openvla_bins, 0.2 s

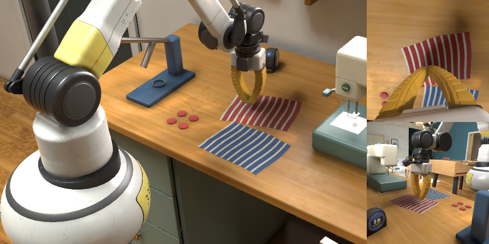R 189 -60 1745, 9 82 57, 89 18 -41, 0. Camera 995, -10 -82 -57

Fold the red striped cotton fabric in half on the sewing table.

128 128 128 128 128 128 0
